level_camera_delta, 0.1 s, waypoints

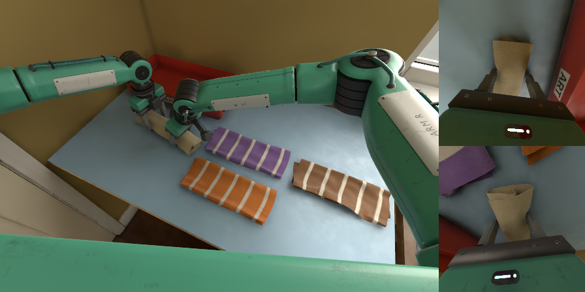R -129 558 449, -26 95 20, -59 1 -80, 64. L -225 561 518, 4 100 -4, 59 0 80, 66. Base. Head 4 54. Camera 575, 0 81 58, 100 0 0

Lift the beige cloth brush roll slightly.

R500500500500499500496 L500500500500499500494 B500500500 E501500
